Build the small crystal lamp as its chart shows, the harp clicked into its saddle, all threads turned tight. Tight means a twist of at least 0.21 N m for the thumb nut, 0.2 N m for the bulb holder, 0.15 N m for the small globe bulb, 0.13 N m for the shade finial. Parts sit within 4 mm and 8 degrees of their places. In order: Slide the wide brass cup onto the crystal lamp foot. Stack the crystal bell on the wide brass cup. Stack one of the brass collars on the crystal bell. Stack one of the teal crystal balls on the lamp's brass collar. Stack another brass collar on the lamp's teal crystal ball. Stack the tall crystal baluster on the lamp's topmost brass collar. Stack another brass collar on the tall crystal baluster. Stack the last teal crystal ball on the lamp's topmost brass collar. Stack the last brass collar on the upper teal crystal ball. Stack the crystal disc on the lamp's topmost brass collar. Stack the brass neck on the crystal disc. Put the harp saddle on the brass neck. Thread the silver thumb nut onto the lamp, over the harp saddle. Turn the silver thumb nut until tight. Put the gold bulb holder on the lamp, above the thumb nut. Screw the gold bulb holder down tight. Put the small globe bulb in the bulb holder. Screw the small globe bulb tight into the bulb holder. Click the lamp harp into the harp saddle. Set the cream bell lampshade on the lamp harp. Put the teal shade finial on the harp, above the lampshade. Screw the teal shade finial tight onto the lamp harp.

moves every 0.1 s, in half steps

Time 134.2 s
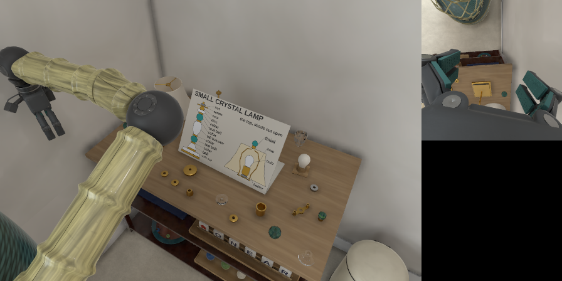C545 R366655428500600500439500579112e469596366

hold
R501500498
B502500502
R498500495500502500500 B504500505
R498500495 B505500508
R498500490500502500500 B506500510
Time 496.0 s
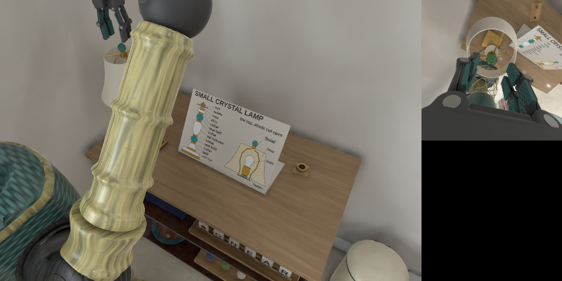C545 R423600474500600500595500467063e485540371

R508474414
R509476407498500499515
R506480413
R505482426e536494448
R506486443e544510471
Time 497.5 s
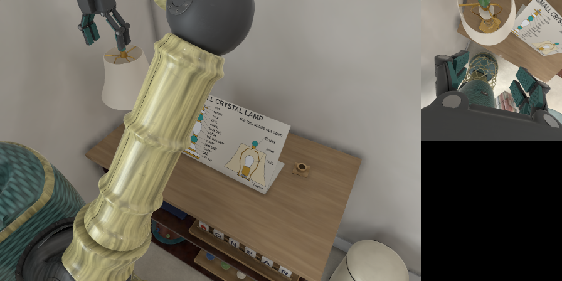C545 R426592446500600499595500467090e499536351

hold
hold
hold
hold
hold
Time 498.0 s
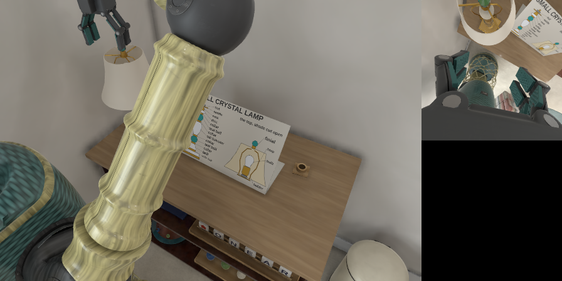C545 R426592446500600499595500467090e499536351

done
